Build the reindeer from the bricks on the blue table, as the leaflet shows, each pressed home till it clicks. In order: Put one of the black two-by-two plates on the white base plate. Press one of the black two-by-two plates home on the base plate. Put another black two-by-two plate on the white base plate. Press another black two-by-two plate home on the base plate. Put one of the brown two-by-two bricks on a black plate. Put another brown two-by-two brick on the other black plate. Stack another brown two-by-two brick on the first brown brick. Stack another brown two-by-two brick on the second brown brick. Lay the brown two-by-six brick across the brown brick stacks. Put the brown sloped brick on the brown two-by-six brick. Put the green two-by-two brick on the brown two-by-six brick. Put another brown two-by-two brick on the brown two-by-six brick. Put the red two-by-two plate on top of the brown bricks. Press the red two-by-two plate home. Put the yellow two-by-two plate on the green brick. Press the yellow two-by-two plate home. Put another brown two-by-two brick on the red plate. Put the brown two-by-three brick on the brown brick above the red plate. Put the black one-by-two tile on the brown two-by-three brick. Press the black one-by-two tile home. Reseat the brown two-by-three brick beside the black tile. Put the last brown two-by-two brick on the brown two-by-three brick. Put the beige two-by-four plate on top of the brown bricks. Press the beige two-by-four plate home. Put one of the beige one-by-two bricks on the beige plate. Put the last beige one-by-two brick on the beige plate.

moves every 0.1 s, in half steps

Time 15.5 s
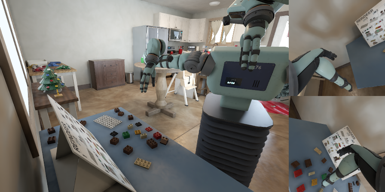C520 R505545402500600500453500412081t513490603i518589604m503590605e510523493 L568511345500600500547500588080t513510603i518411604m503410605e649462339

R502496500 L504496500
L518492501500496500500
R504496502 L542484500500488500500
L570474499500480500500
L592466500500474500500
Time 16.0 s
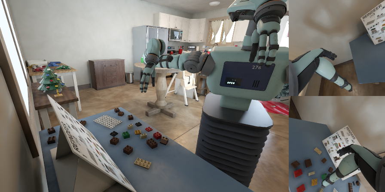C520 R505545402500600500453500412081t513490603i518589604m503590605e510523493 L576509344500600500540500592080t513510603i518411604m503410605e656459339

L602462498500470500500
L606462499500468500500
L606462499500468498500
L606462499500468498500
L606460499500468498500e578496513
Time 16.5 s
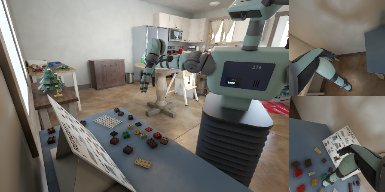C520 R505545402500600500453500412081t513490603i518589604m503590605e510523493 L603499344499600500512500599080t513510603i518411604m503410605e678454343

L606460499500470498500e574506509
L594466498500472498500e564510507
L576474499500478498500e550508510
L548482500502486498500
hold
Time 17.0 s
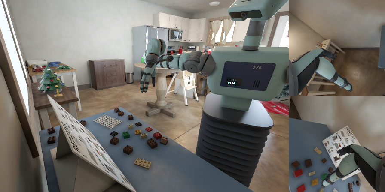C520 R505545402500600500453500412081t513490603i518589604m503590605e510523493 L625491343499600500490499599080t513510603i518411604m503410605e694456345

L504496502500498498500
hold
hold
hold
L506498500
L508496500
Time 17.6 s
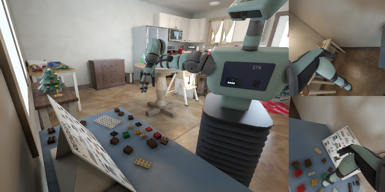C520 R505545402500600500453500412081t513490603i518589604m503590605e510523493 L625491343500600500489500599080t513510603i518411604m503410605e694455346

hold
L504496502
hold
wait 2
Rm500497500
Ri498500500m500480498
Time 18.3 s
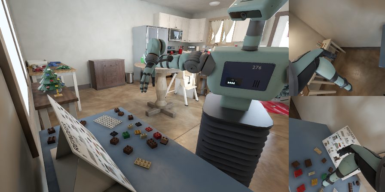C520 R505545402500600500453500412081t513490603i518589604m503587605e510523493 L626491343500600500489500599080t513510603i518411604m503410605e695455346

Ri496500500m501457483
Ri496500500m502453463
Ri497500500m501471463
Rm501489477
hold
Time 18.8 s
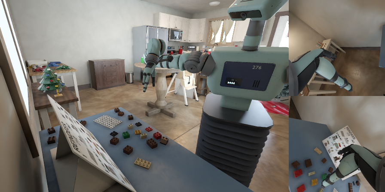C520 R505545402500600500453500412061t513490603i513589604m505537566e510523493 L626491343500600500489500599080t513510603i518411604m503410605e695455346

Rm500499495
hold
R502498500
R504504494498498500500
R507510488498496498500e492510492
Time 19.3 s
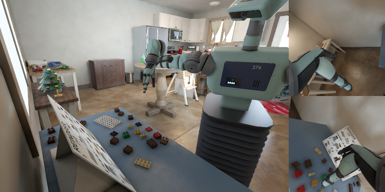C520 R505546401501600499454500411061t513489603i513589604m505537562e510523493 L626491343500600500489500599080t513510603i518411604m503410605e695455346

R509518482498494496500e493522486
R511526474496492494500e489528478 L504498500
R516532465494490492500e487530475
R524538457494488492500e483532465
R532544451494484492500e482536459
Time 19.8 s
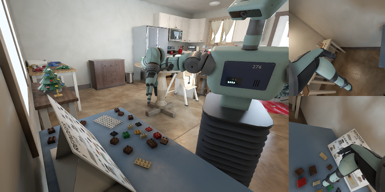C520 R510556391508600497462500407061t513489603i513589604m505537562e507530487 L626491343500600500489500599080t513510603i518411604m503410605e695455346

R538546444494480492500e480540451
R549546436494478492500e478536443
R559548434494474494500e479534437
R567546435494470496500e479528433
R575544437494468498500e481524427
